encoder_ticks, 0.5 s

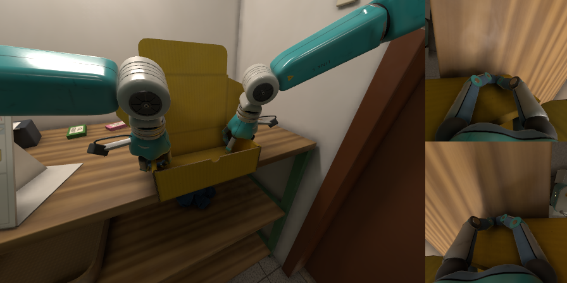R joints 82 49 -101 96 -114 51 129, 533 -207 870, 36 3 -93, -57 80 -19, 24, tips 0 -7 122, 7 0 122, 0 31 121, -28 0 123. L joints 72 19 -77 88 46 -90 -30, 495 44 884, 43 15 -89, 33 89 31, 7, tips 0 5 123, 8 0 123, 0 -15 123, -24 0 125. Torso joints 481. Base. Head -16 28. Camera 162 -25 1103, 85 -24 -46, -27 -96 0
2985,2607,903,3143,747,2629,3515,24,0,-7,122,7,0,122,0,31,121,-28,0,123,2862,2270,1169,3054,2572,1028,1712,7,0,5,123,8,0,123,0,-15,123,-24,0,125,481,0,0,2048,1868,2364

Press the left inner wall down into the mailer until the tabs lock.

2965,2593,895,3133,704,2622,3556,24,0,-6,121,1,0,119,0,31,122,-21,0,120,2866,2261,1153,3041,2558,1031,1698,0,1,0,120,0,2,117,4,-9,121,-15,2,121,480,0,0,2048,1868,2364
